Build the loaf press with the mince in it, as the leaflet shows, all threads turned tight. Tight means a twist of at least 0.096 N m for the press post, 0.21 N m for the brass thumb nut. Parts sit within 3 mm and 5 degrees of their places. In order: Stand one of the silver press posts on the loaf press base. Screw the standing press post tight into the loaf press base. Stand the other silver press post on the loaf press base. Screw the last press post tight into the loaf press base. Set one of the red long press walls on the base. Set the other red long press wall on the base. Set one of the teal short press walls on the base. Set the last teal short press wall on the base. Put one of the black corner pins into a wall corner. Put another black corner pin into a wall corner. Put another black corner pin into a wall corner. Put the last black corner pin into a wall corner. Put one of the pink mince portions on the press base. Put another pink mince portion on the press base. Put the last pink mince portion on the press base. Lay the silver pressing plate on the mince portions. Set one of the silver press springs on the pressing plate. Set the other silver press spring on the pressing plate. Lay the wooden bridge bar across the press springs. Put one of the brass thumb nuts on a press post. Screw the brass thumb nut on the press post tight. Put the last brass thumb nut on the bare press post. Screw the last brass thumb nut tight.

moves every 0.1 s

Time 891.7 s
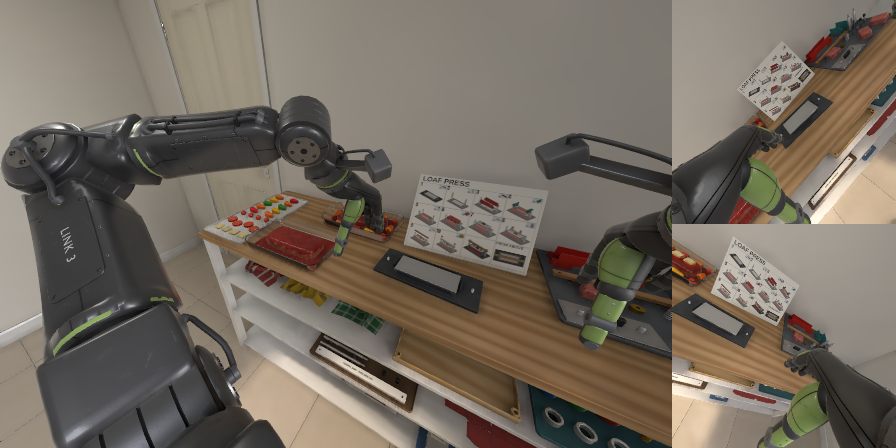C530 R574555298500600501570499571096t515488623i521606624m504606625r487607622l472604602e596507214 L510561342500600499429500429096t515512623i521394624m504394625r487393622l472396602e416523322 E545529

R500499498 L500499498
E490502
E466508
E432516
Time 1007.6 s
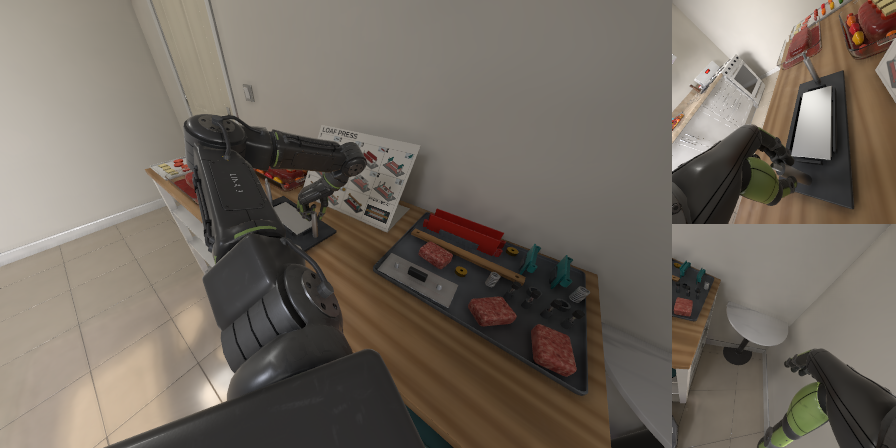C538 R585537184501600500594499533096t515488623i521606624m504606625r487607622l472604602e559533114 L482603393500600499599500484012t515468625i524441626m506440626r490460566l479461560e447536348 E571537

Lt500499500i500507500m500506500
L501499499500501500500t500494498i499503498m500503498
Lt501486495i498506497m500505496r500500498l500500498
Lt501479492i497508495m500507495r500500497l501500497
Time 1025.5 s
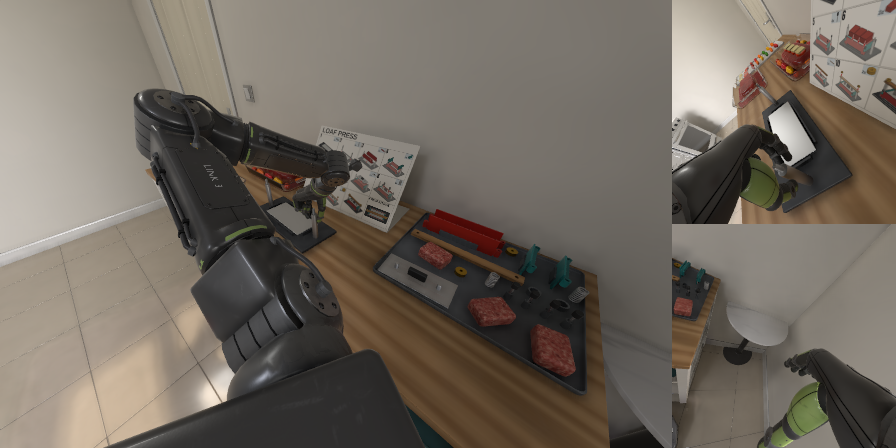C538 R585537184501600500594499533096t515488623i521606624m504606625r487607622l472604602e559533115 L482604393500600500578500437025t515473624i524433625m506434625r490460566l478461559e441527340 E571537

L501501499500459500500
L501501499500473500500t500496500i500504500m500505500
Lt500496500i500504500m500505500
L501499499499506500500i500504500m500505500
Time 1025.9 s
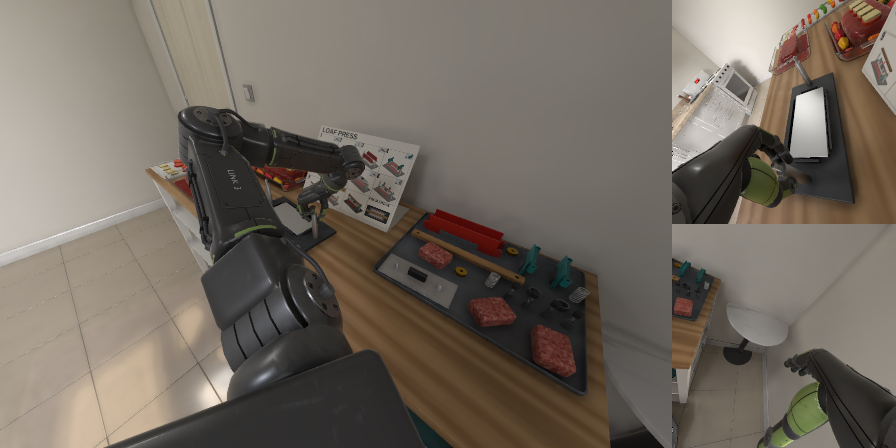C538 R585537184501600500594499533096t515488623i521606624m504606625r487607622l472604602e559533114 L482604393500600500597500474015t515469624i524438625m506439625r490460566l478461559e446532347 E571537

L500498499499521500500t500501500i500504500m500505500
L500498499500535500500i500505500m500500499
L500499500500547500500i500505500
L501499500499553501500t500499500i500501500m500501500
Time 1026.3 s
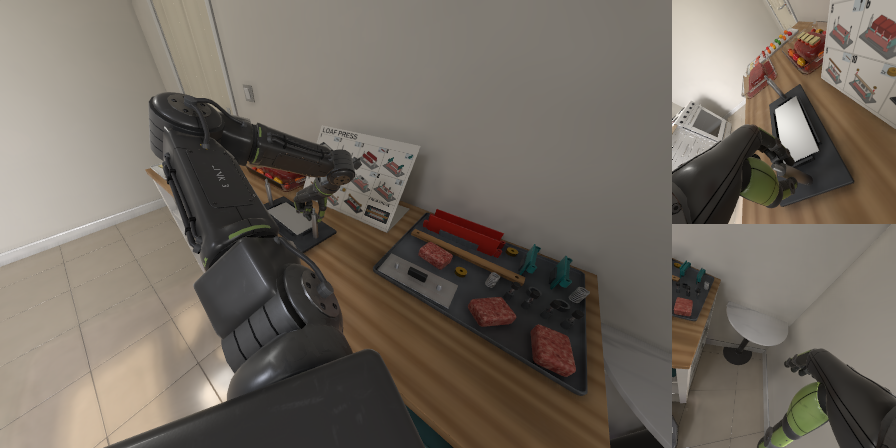C538 R585537184501600500594499533096t515488623i521606624m504606625r487607622l472604602e559533114 L482604393500600500574500432013t515470624i524442626m506441625r490460566l478461559e440526339 E571537

L501499499499554501500t500491498i499502499m500506499r500500499
L501499499500553500500t501484495i499505497m500509497r500500497l501500497
L500499499500551500500t501481494i498509496m500509496
L500499499499546500500r500500497e484497476
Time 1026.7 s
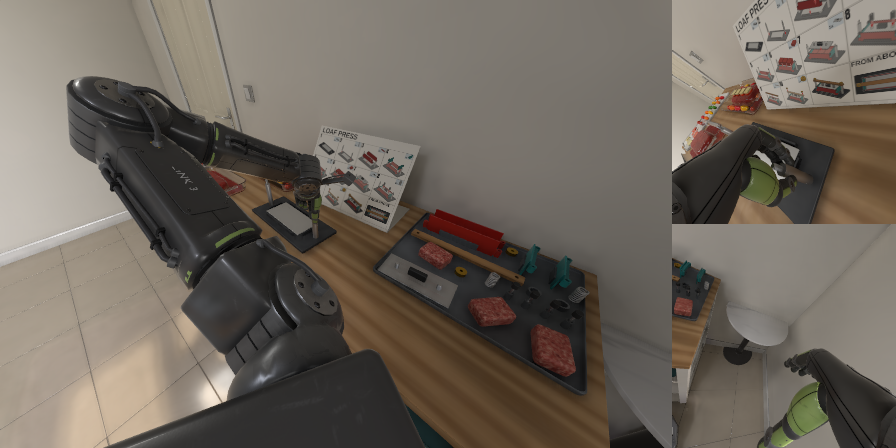C538 R585537184501600500594499533096t515488623i521606624m504606625r487607622l472604602e559533115 L482604393499600500505500400009t517467624i524442625m506443625r490460564l479461557e430521326 E571537

L501499500499538500500m500509496r500500497l501499498
L501499500500532500500t499484495i498510497r500500497l501499498e499493491
L500499501501528500500r500500497l500500498e494504495
L500499501500527500500m499510495r500500497l500500498e480529496
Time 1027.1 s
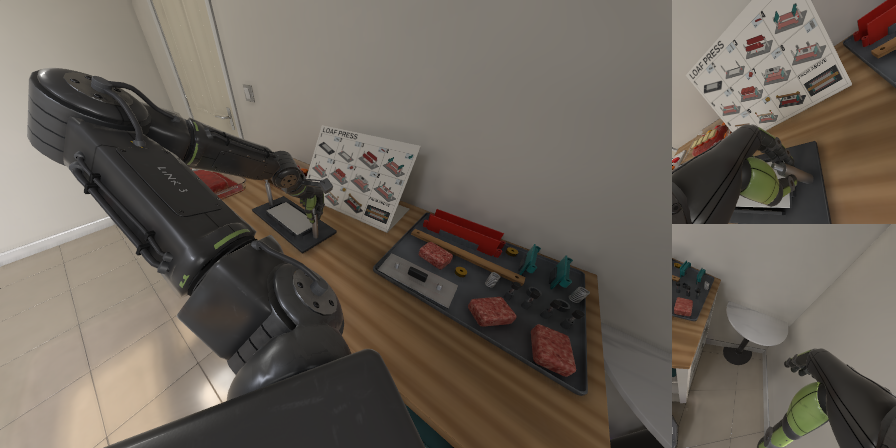C538 R585537184501600500594499533096t515488623i521606624m504606625r487607622l472604602e559533114 L482604393499600500460500408009t517467624i524442625m507443625r490460561l479460555e427521321 E571537

L500500501499527500500
L499501501499530501500t499483494r500499498l500499498
L500501501499534501500
L500501501499537501500
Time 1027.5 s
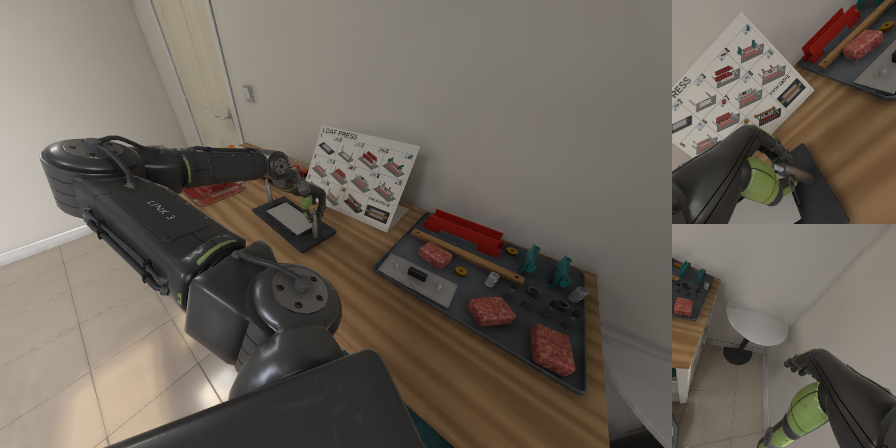C538 R585537184501600500594499533096t515488623i521606624m504606625r487607622l472604602e559533115 L482604394500600500425500434009t517467624i524442625m506443625r491460558l479460552e419540322 E571537

L501502501499544501500r499499499l500499499
L501502501499551501500
L501502500498555501500
L501502500498554501500t498483494r500499499
